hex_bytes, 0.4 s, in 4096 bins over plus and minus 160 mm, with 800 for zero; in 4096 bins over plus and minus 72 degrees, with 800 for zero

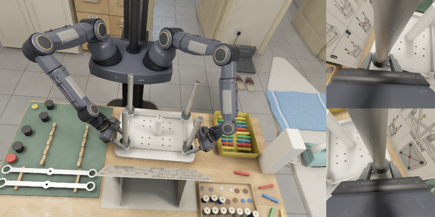R -59 981 542, 69 70 -18, -25 -1 -97, 49. L 242 982 532, -70 70 -13, -19 0 98, 49. Base. Camera 1061, 10 79 61, 99 -13 0

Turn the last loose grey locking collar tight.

7F97F57FD63B7FF9C07417FA7FA8026337FE9C3746800800800
